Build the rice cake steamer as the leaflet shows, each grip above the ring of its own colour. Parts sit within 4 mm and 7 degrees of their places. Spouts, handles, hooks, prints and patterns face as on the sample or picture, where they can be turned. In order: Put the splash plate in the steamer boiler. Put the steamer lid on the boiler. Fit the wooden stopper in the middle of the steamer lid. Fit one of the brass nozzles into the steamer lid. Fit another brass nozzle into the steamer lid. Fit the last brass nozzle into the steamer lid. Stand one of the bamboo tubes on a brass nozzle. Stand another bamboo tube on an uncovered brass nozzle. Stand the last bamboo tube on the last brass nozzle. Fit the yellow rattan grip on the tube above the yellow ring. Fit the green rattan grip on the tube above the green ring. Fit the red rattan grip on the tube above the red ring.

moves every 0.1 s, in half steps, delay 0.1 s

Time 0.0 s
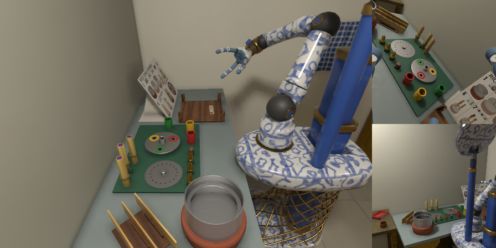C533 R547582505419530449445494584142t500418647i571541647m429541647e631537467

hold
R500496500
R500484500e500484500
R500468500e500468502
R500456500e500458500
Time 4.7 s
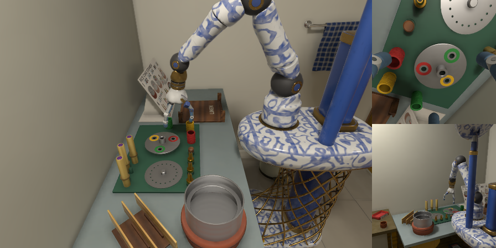C533 R480626449487599503401487499116t500433647i557533647m443533647e549510429

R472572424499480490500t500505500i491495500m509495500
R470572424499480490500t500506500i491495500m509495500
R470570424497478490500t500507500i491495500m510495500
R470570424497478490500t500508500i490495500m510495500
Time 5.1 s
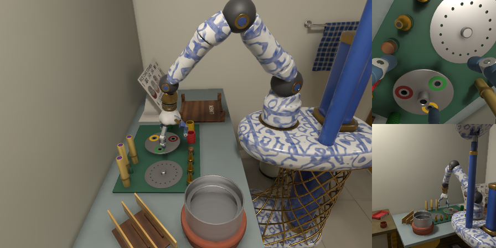C533 R475640434494600502401494486097t500440647i547527647m453527647e536522422

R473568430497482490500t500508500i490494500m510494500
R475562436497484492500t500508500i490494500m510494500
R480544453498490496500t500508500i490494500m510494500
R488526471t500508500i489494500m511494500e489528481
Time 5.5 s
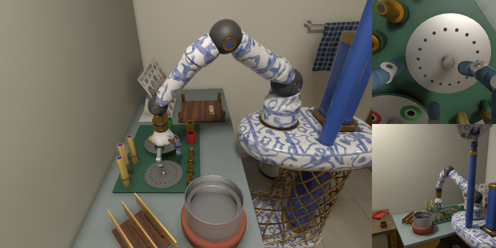C533 R470653421500600500403501474072t500450647i536521647m465521647e528534416

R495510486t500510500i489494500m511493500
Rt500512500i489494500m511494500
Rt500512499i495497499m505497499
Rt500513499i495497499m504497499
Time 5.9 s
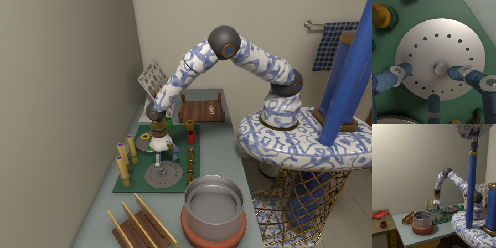C533 R469654419500600500403500474045t500463647i524514647m476514647e528536415

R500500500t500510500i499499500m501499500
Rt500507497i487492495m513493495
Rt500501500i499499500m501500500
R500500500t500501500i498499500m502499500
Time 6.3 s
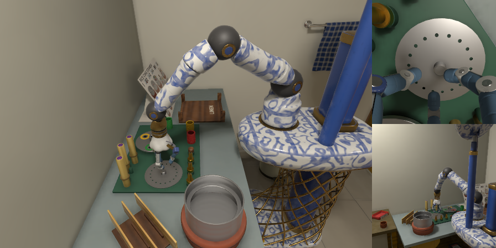C533 R469655419500600500403500474027t500473645i516509644m484510644e528536415

R496508496500498500500t500512497i490494495m510494495
R493520492500498502500t500500501i503502501m497502501
R491534493t500500501i501501500m499500500
R494542494t500498502i504502503m496502503
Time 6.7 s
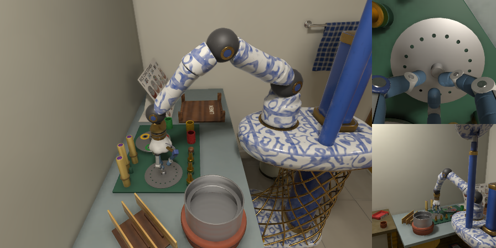C533 R468659418499600500404499473026t500476646i517510645m483510645e526539414

R496536496t500503501i499499502m501499502
R500524498t500504500
R502512500t500505500i497498500m503498500
Rt500505500i498499500m504497500
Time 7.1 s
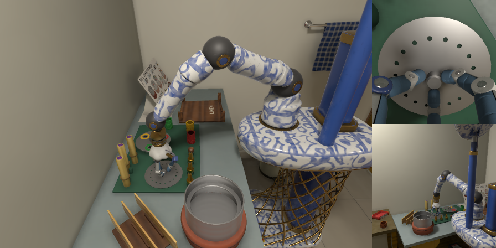C533 R467665417499600500404499473023t500480646i516509647m484509647e524543414

Rt500504500i499500500m501500500
Rt500501499i498499499m502499499
Rt500512494i483490490m517491490
Rt500523486i469482477m530482477
R500498500t500531479i462479466m537478466
